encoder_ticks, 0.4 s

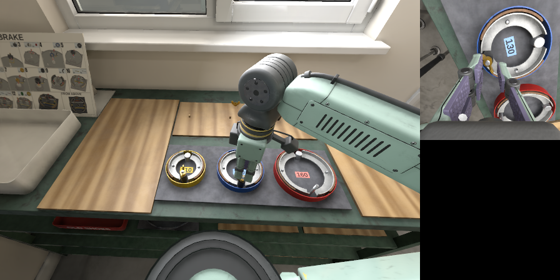R joints 91 105 -63 139 120 -95 -20, 491 -76 98, 0 0 -100, 96 -30 0, 22. Torso joints 566. Base. Camera 234 3 494, 67 3 -74, 4 -100 0
3080,3247,1330,3629,3416,966,1826,22,566,0,0,2048

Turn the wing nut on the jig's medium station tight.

3084,3245,1335,3636,3421,964,1829,35,566,0,0,2048
